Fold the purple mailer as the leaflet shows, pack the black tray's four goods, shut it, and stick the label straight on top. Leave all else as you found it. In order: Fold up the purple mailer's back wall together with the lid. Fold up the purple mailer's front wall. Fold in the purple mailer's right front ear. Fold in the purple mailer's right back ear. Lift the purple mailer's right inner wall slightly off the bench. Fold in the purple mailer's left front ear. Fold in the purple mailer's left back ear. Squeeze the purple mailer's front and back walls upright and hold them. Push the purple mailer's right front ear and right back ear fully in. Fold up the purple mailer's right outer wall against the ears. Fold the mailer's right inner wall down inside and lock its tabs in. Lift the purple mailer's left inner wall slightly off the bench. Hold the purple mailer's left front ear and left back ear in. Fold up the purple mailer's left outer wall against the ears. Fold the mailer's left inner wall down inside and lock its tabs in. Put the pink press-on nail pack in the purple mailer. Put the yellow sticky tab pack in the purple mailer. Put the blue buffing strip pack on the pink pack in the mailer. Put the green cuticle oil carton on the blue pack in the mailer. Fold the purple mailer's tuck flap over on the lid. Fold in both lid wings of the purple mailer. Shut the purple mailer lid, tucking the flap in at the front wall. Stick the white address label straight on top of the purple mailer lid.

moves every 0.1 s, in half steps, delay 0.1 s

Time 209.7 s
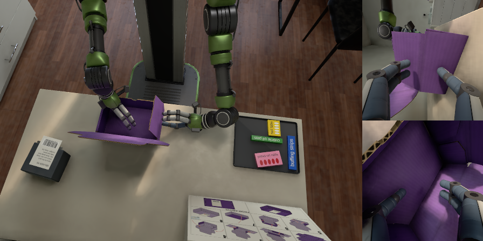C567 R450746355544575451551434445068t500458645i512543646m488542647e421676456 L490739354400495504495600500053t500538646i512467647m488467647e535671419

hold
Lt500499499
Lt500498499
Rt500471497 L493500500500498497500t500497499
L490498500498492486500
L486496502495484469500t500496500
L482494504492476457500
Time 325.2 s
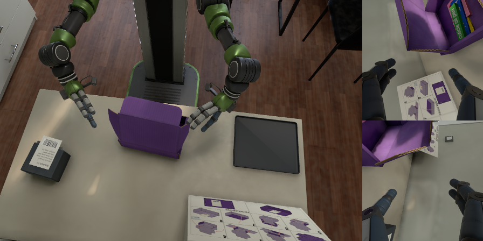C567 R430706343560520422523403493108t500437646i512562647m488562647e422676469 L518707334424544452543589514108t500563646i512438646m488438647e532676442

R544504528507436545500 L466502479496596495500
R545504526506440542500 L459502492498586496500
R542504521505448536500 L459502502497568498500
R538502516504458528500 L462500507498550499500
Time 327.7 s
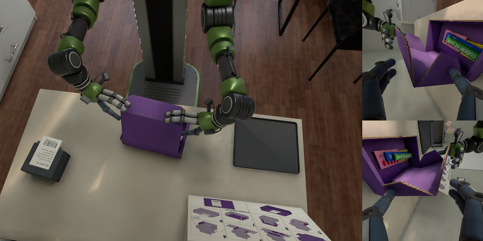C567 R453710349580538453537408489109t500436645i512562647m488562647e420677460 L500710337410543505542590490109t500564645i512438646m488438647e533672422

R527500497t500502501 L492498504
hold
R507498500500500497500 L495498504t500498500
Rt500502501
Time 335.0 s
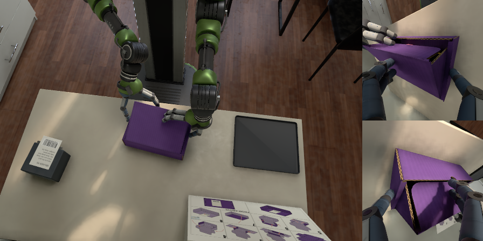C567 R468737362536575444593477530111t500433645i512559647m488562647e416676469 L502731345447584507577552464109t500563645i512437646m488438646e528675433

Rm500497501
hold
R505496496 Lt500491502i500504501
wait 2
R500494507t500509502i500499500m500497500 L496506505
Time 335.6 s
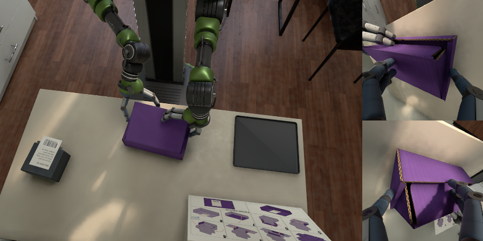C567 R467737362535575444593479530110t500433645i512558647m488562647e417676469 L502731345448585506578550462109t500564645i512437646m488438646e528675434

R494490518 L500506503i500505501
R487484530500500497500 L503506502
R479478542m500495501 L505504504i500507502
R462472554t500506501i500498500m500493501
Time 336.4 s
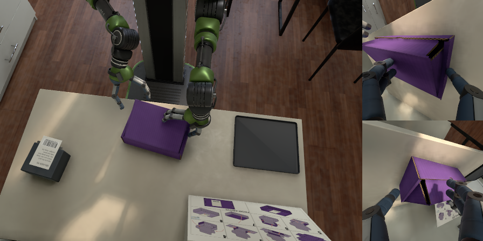C567 R454730374537572441593473525094t500444646i512555647m488555647e408673485 L502732345451587506579547461104t500558647i512435646m488438646e528675435

R450484513493518482500t500510499i500489499m500490499 Lt500502499
Ri500488500m500488500 Lt500502499
Rt500512500i500487500m500488500 Lt500502499
Rt500512500i500487500m500488500 Lt500502499
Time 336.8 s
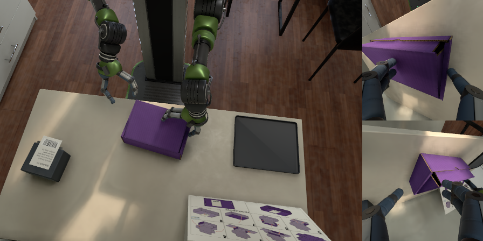C567 R448728375537567436592466519073t500454645i512543646m488544647e407671491 L502733346455589505580543459105t500561646i512439647m488438646e528676436

Rt500512500i500488500m500488500 Lt500502499
Rt500512500i500488500m500488500 L500498503500500500500i500505501
Rt500512500i500488500m500488500 Lt500501500
Rt500507500i500497500m500495500
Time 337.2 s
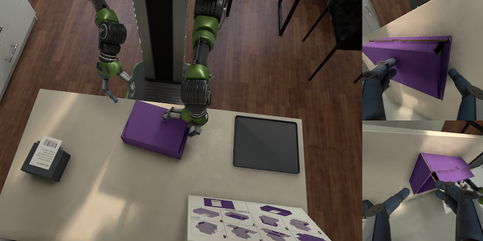C567 R448728375537567436592466519044t500468646i512529646m488530647e407671491 L502733346454589505580543459106t500563645i512440647m488438646e528676436

Rt500513497i500491498m500490498 Li500503500
Rt500522492i500483495m500483495
Rt500525490i500479494m500479494 Li500502500
R480494497496512489500t500495503i500503502m500503502 L500502503495502494500i500501500
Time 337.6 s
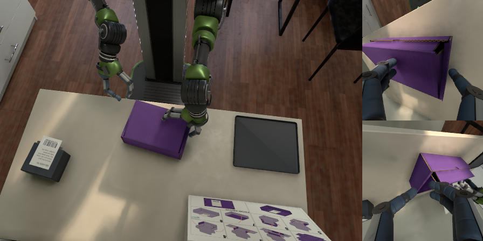C567 R448728375537567436592466518002t500493638i512511642m488512642e407671491 L502733346455589505580543459106t500563646i512441647m488438646e528676436

R452490491492526474500i500509504m500509504 L499504504491506486500
R427492481489542462500 L498506506487508478500i500501500
R414500471486550455500 L498508506485508474500i500500501
R410508460484554451500t500498500 L500510507484506471500
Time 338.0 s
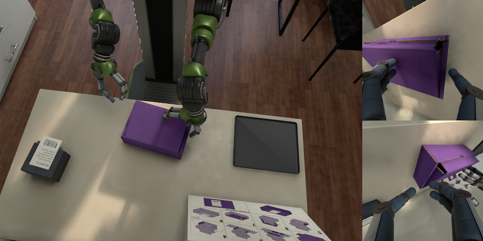C567 R437727371535556425586449502029t500476646i512522647m488523647e411670495 L502734346465594501583531453107t500563646i512440647m488438646e527676438

R409512455483556450500i500501500 L500510507484504471500i500499500
R409514452483556450500 L499510504484504471500
R409514452481556451500 L499510504486502472500
R407516454481556451500 L499510504487502473500
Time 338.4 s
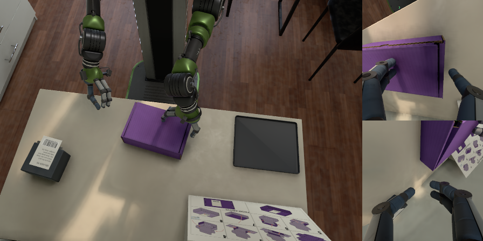C567 R423729363523540411566427484030t500476645i512523647m488523647e419672494 L502735347480598494586515450108t500563646i512437646m488438646e527676441

R406516455481556451500 L499508504487502473500
R405516454481556451500 L498510506489502477500
R405516454483556450500
R406516452483556450500 Li500504502
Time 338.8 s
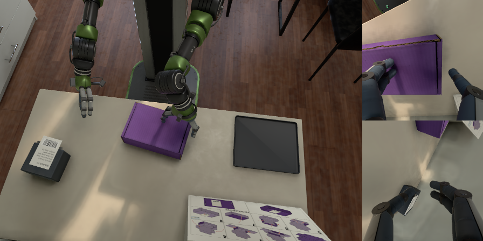C567 R407732355504526404537410477030t500476645i512523647m488523647e423673487 L502734346488599490586505449109t500563646i512436645m488438646e526676441

R406516452481556451500
R411514456482552454500 Li500505503
R420514460484546458500
R434510468486538465500 Li500506503
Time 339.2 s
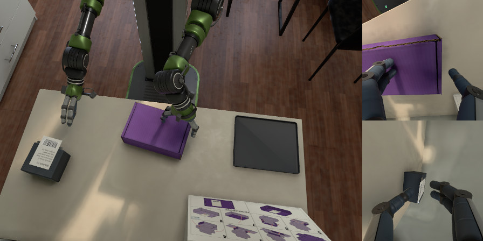C567 R393734348482519403508402480030t500476645i512523647m488523647e424675478 L502734346488599490586506449109t500563646i512436645m488438646e526676441

R449508475490530473500 Li500506503
R466504485493520482500
R482502491 Li500507503
hold
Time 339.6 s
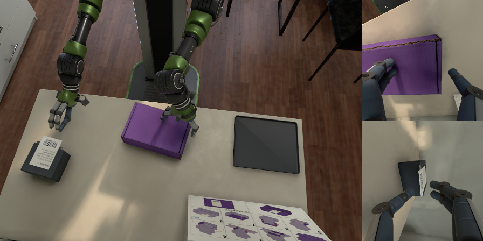C567 R388735345474517405496402483030t500476645i512523647m488523647e423676473 L502734346488599490586506449109t500563646i512436646m488438646e526676441

Li500507503
hold
Li500508503
hold
Li500508503
hold
hold
Li500509503
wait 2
R495510484 L502500507t500494500i500510502m500506500
R488520469501500498500 L502482507t500488500i500514501m500512500
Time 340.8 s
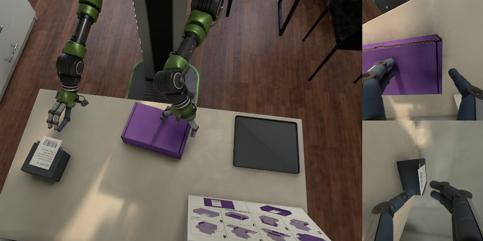C567 R387735345473517405496401483030t500476645i512523647m488523647e423676472 L502734346488599491586506449108t500563646i512437646m488438646e526676441

R485520456 L502460507t500488500i500512500m500512500
R486512455 L500444500498500499500t500489500i500512500m500512500
R489504462 L494444488510496517500t500488500i500511500m500512500
R491500471 L487456473524492538500t500488500i500512500m500512500
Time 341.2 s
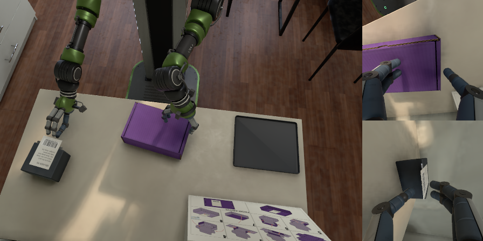C567 R385738338474518405495402483030t500476645i512523647m488523647e421677464 L502729347489599490586504449081t500549646i512450647m488452646e526676441

R494500481 L481466461533490552500t500488500i500512500m500512500
L479470454539490561500t500488500i500512500m500512500
L483472450539490564500t500488500i500512500m500512500
L488472449539490564500t500488500i500512500m500512500
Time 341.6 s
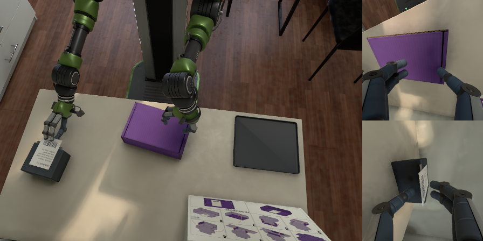C567 R384738335474518405495402483030t500476645i512523647m488523647e420677462 L498723341463593506583536458052t500535646i512464647m488466647e525674427

L491474456539490559500t500494500i500511500m500505500
L491476466535490551500t500495500i500506500m500505500
L489484477529492541500t500498500i500501500m500501500
L490494487522494531500t500494498i500503499m500504499
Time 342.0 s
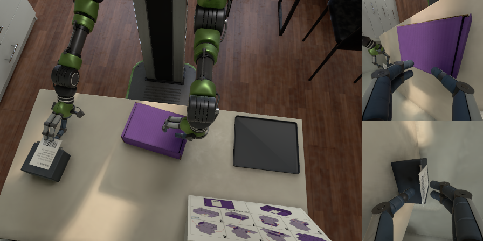C567 R384738335474518405495402483030t500476645i512523647m488523647e420677462 L496719335436574520569567472034t500526646i512475647m488475647e527669413

L492498494513496520500t500499500i500502500m500502500
hold
hold
hold
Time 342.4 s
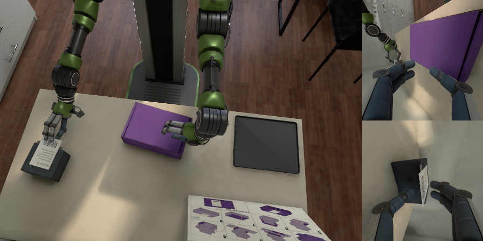C567 R384738335474518405495402483030t500476645i512523647m488523647e420677462 L495719333428565524561576479030t500524645i512477647m488477646e528668410

hold
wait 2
R500500503t500505500i500495500m500495500
R501500506499502502500
Ri500495500m500495500
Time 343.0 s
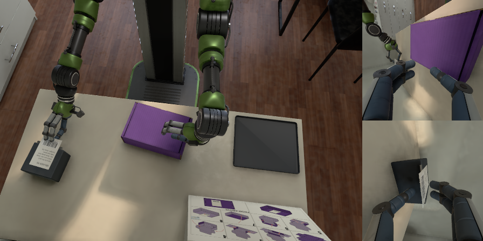C567 R384738335473518405495402483024t500479645i512520647m488520647e420677462 L495719333428565524561576479030t500524646i512477647m488477646e528668410

Rt500505500i500495500m500495500
Rt500505500i500495500m500495500
R500498503i500495500m500495500
R500492503t500505500i500495500m500495500
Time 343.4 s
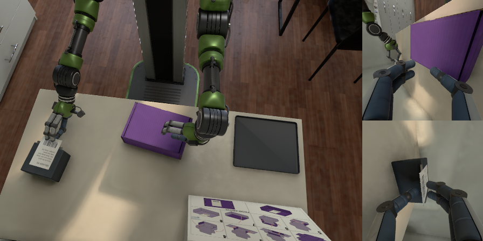C567 R384738336473517405495402483012t500485645i512514647m488514647e420677462 L495719333428565524561576479030t500524646i512477647m488477646e528668410

R501486506t500505500i500495500m500495500
R501474508t500505500i500495500m500495500
R503464512t500505500i500495500m500494500
R504452518t500505500i500495500m500494500
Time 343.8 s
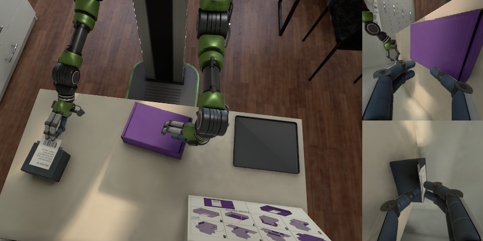C567 R385735336473517405495402483002t500490645i512509647m488509647e421677464 L495719333428565524561576479030t500524646i512477647m488477646e528668410

R507442525t500505500i500495500m500495500
R509434534t500503499i500497499m500497499
R512430541t500509496i500492497m500492497
R509446534t500516491i500487493m500486493
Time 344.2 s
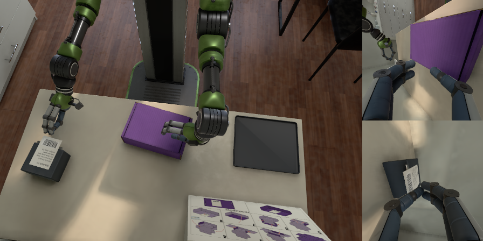C567 R386726341473518405495402483000t500495645i512504646m488504646e423676471 L495719333428565524561576479030t500524646i512477647m488477646e528668410

R506468522t500517491i500486493m500486493
Rt500509496i500492497m500492497
Rt500502500i500498500m500498499
Rt500499501i500500501m500501500
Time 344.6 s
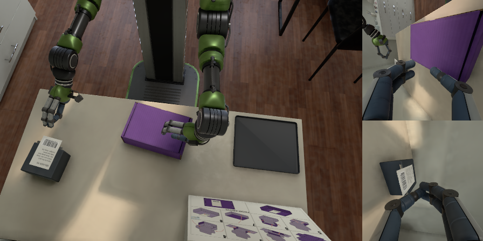C567 R387722343473518405495402483000t500497644i512503646m488503646e424676475 L495719333428565524561576479030t500524646i512477647m488477646e528668410

Rt500499500
hold
Ri500499499
R500498503t500501500i500499499m500498500
hold
R500498503
hold
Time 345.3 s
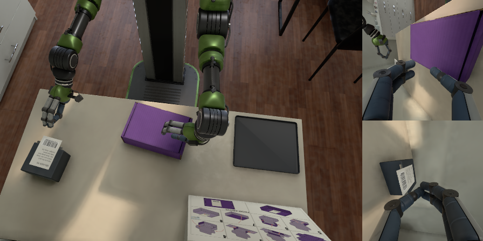C567 R387722344473517405495402483000t500495645i512504646m488504646e424676475 L495719333428565524561576479030t500524646i512477647m488477646e528668410

Rm500499499
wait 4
Rt500502499i500498499m500498499
Rt500501499
hold
hold
R499520502498498499500
R498544503t500497500i500504500m500503500
R498566503t500487501i500513501m500513501
R499574502500498500500t500482501i500519501m500514500
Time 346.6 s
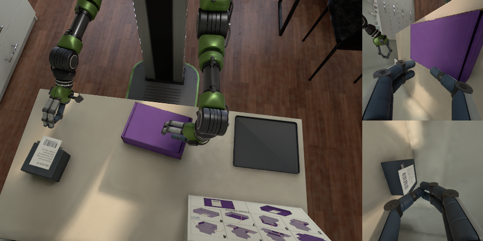C567 R386727344473517405495401484000t500492644i512507646m488506646e423676474 L495719333428565524561576479030t500524646i512477647m488477646e528668410

R500570497t500484501m500517500
R497556490i500510500m500511500
R494536481
R492518474
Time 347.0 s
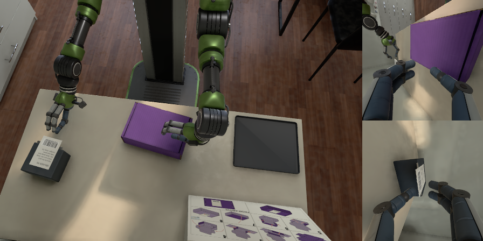C567 R386736343474517405495401484028t500477645i512522647m488521646e422676469 L495719333428565524561576479030t500524646i512477647m488477646e528668410

R491506466
R490502463
R491498466
R491500471
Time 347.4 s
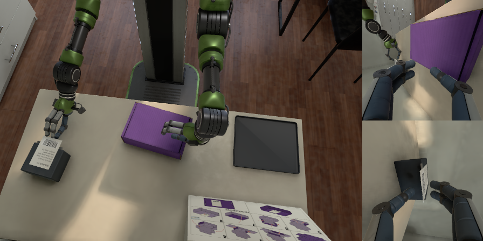C567 R385738337474517405495401484030t500476645i512523647m488523646e420677463 L495719333428565524561576479030t500524646i512477647m488477646e528668410

R494498481
hold
hold
hold
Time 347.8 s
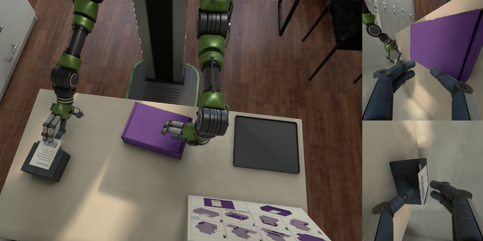C567 R384738334474517405495401484030t500476645i512523647m488523646e420677460 L495719333428565524561576479030t500524646i512477647m488477646e528668410

hold
Rt500505500i500495500m500495500
hold
Rt500505500i500495500m500495500
Rt500505500i500495500m500495500
